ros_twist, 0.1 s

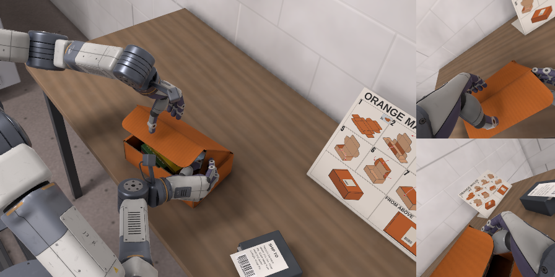R 503 -306 956, 90 35 -25, 36 -93 1, 0, tips 18 42 123, 24 55 125, 4 55 125, -12 53 122, -27 58 108. L 481 -174 1029, -14 -1 -99, -99 -6 14, 75, tips 15 -1 124, 21 -92 126, 4 -91 125, -12 -92 121, -27 -90 109. Base. Camera -40 -746 1798, 53 43 -73, 69 -72 7

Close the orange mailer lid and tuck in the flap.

right_twist: {linear: {x: 0.000, y: 0.000, z: 0.000}, angular: {x: 0.00, y: 0.00, z: 0.00}}
right_gripper: {position: 0.000}
right_thumb: {thumb_x: 0.000, thumb_y: 0.000, thumb_z: 0.000}
right_index: {index_x: 0.000, index_y: 0.000, index_z: 0.000}
right_middle: {middle_x: 0.000, middle_y: 0.000, middle_z: 0.000}
right_ring: {ring_x: 0.000, ring_y: 0.000, ring_z: 0.000}
right_little: {little_x: 0.000, little_y: 0.000, little_z: 0.000}
left_twist: {linear: {x: -0.013, y: -0.002, z: -0.070}, angular: {x: 0.01, y: 0.02, z: 0.03}}
left_gripper: {position: 0.076}
left_thumb: {thumb_x: 0.000, thumb_y: 0.000, thumb_z: 0.000}
left_index: {index_x: 0.000, index_y: 0.000, index_z: 0.000}
left_middle: {middle_x: 0.000, middle_y: 0.000, middle_z: 0.000}
left_ring: {ring_x: 0.000, ring_y: 0.000, ring_z: 0.000}
left_little: {little_x: 0.000, little_y: 0.000, little_z: 0.000}
cmd_vel: {linear: {x: 0.000, y: 0.000}, angular: {z: 0.00}}
